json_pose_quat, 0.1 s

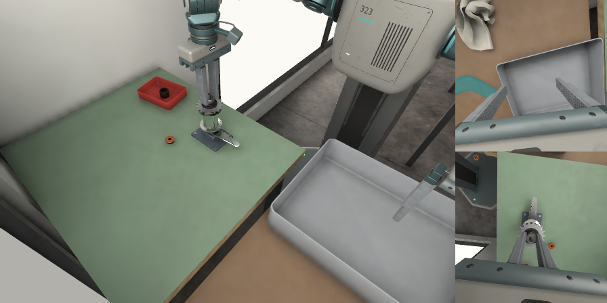R 566 -221 1006, 0 0 -100, 100 7 0, 25. L 541 365 1022, 0 0 -100, 0 -100 0, 128. Base. Camera 927 256 1459, -44 -49 -75, -74 67 -1
{"right": {"position": [0.566, -0.221, 1.006], "rotation": [0.001, -0.682, -0.731, 0.000], "gripper": 0.025}, "left": {"position": [0.541, 0.365, 1.022], "rotation": [0.001, 1.000, 0.000, -0.001], "gripper": 0.128}, "base": [0.000, 0.000, 0.000]}

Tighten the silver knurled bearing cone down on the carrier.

{"right": {"position": [0.566, -0.221, 1.007], "rotation": [0.001, -0.716, -0.698, 0.001], "gripper": 0.000}, "left": {"rotation": [0.001, 1.000, 0.000, 0.000]}}
